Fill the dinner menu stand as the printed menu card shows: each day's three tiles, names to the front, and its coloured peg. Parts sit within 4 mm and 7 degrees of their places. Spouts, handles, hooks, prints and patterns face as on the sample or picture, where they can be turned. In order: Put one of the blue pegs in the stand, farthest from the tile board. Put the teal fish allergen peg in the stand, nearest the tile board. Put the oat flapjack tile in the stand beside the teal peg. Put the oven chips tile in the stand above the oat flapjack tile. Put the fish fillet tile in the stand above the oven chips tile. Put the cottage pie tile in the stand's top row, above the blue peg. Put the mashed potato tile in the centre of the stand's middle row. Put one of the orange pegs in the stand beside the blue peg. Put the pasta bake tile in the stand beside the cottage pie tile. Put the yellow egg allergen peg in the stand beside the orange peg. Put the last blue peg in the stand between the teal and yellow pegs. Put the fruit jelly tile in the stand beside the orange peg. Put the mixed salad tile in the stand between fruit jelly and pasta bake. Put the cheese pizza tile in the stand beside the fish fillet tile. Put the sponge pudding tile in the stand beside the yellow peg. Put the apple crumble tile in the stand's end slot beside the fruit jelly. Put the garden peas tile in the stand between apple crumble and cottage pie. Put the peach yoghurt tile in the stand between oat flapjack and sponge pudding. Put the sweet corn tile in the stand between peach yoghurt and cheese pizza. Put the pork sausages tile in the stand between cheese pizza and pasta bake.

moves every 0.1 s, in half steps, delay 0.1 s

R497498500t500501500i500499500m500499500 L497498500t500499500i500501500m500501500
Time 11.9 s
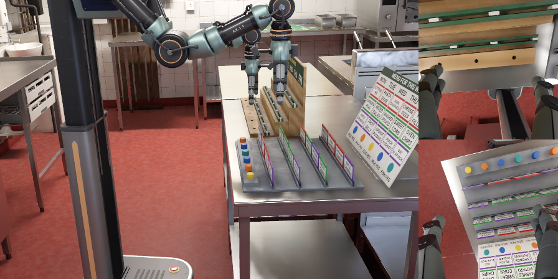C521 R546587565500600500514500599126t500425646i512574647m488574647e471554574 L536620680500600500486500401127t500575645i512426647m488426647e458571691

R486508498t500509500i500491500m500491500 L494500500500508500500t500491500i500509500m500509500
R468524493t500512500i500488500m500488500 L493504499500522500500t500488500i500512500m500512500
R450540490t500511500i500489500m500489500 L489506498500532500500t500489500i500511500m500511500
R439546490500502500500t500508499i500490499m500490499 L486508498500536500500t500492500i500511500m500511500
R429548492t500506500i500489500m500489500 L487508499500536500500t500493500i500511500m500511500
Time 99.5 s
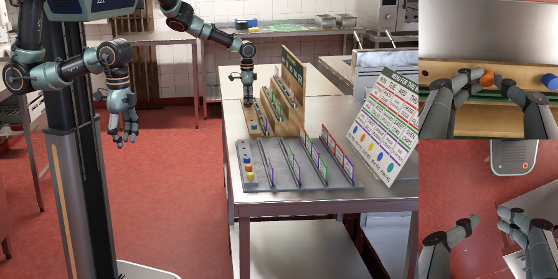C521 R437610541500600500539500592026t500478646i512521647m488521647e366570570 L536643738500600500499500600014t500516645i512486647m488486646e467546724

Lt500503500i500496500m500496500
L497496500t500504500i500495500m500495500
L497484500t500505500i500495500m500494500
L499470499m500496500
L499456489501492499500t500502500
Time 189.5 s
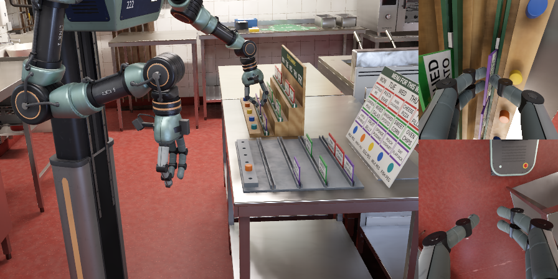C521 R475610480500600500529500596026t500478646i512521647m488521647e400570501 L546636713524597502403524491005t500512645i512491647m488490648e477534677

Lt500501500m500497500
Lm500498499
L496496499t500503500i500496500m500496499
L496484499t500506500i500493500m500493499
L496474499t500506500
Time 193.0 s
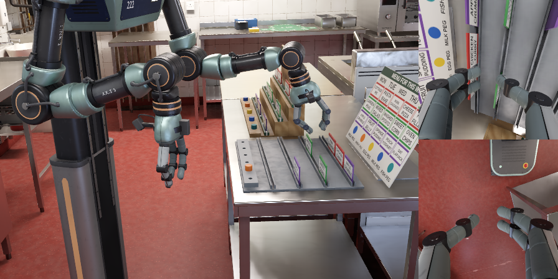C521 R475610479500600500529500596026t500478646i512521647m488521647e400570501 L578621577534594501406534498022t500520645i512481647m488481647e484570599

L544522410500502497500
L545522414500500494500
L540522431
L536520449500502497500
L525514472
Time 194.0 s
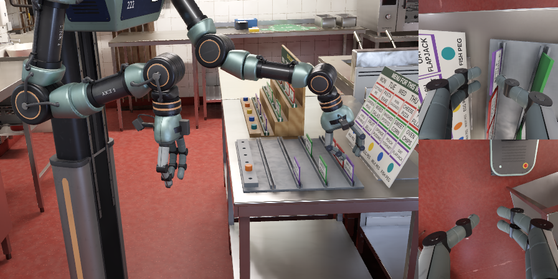C521 R475610479500600500529500596026t500478646i512521647m488521647e400570501 L594629552537593501407537499022t500520645i512481647m488481647e501559583

hold
hold
L497500503
L499500504
hold
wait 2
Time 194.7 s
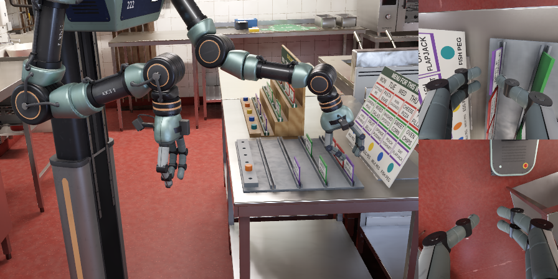C521 R475610479500600500529500596026t500478646i512521647m488521647e400570501 L594630553537593501407537499022t500520645i512481647m488481647e501559584

L497510500499502499500t500495500i500506500m500505500
L497522500
L497528503t500495500i500506500m500505500
L499524501t500495500i500506500m500505500
L499518501t500495500i500506500m500505500
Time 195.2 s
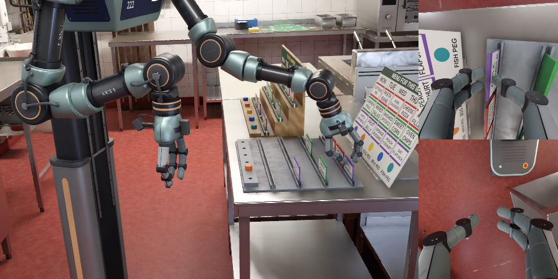C521 R475610479500600500529500596026t500478646i512521647m488521647e400570501 L594635553538593500407538500012t500515645i512487647m488486647e502559584

L500506500t500495500i500506500m500505500
Lt500495500i500506500m500506500
L497494500t500500499i500502499m500506500
L496482502t500498499i500503498m500501499
L497468503t500494497i500505497m500502498
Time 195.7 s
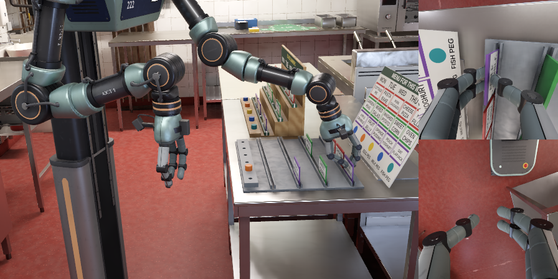C521 R475610479500600500529500596026t500478646i512521647m488521647e400570501 L594636552538593500407538500003t500512646i512492647m488492647e503558584

L497450503t500489496i500507497m500504497
L496436507500500503500t500489495i500508497m500506497
L490424520m500507497
L485422538
L476440559500498503500
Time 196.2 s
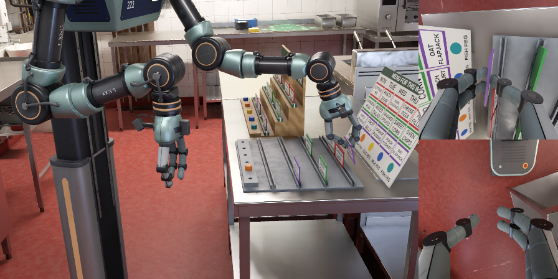C521 R475610479500600500529499596026t500478646i512521647m488521647e400570501 L592618557537593500407537500000t500509645i512493647m488492646e497562586

L469460579
L461480594502500504500
L457490601502500504500
L457494601502498504500
L457498601502498504500
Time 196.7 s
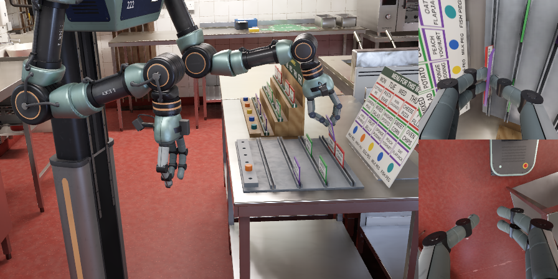C521 R475610479500600500529500596026t500478646i512521647m488521647e400570501 L582612581534594501406534499000t500509645i512493647m488492646e487570604

L457498604502500504500
L457498604500500506500
L458500603500498506500
L458502603502498504500
L454502604503500506500
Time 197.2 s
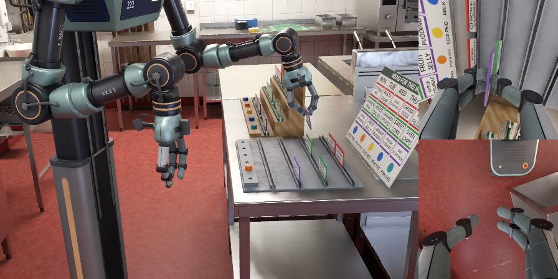C521 R475610480500600500529500596026t500478646i512521647m488521647e400570501 L571613609530595502405530499000t500509645i512493647m488492646e479567635

L451502599502500507500
L447502595500498506500
L442504588500498506500
L441506568500500506500
L446506548502500504500
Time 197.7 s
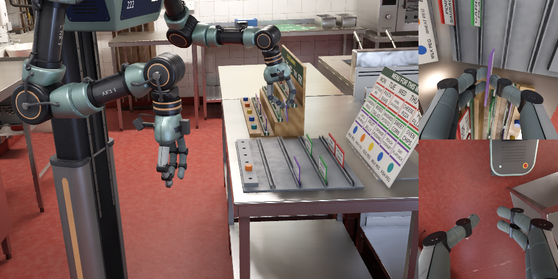C521 R475610480500600500529500596026t500478646i512521647m488521647e401570501 L557614633525597503403525499000t500509645i512493647m488492646e472548667

L457504526502500504500
L472502510
L486500501
hold
hold
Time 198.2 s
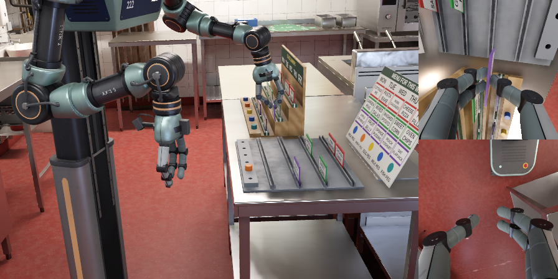C521 R475610480500600500529500596026t500478646i512521647m488521647e400570501 L550615636523597503403523499000t500509645i512493647m488492646e470541674

L497498500
hold
B497506499
B492517498
B485530498
B480541497
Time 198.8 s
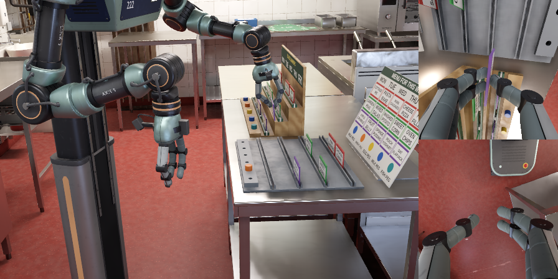C521 R473610485500600501529499596026t500478646i512521647m488521647e399570508 L550615641523597504403523499000t500509645i512493647m488492646e470541681

B476550496
B474554495
B473556496
B474554496
B476550496
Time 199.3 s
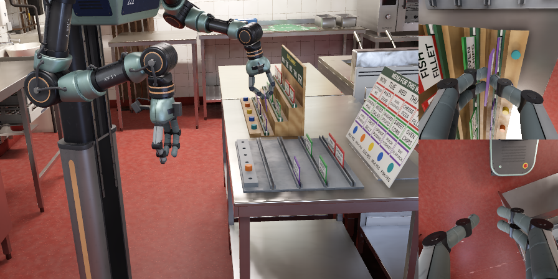C521 R468609518500600500531500595026t500478646i512521647m488521647e394570540 L546616674523597503403523501000t500509645i512493647m488492646e467541711

B479544496
B483535497
B488524498
B495511499
hold
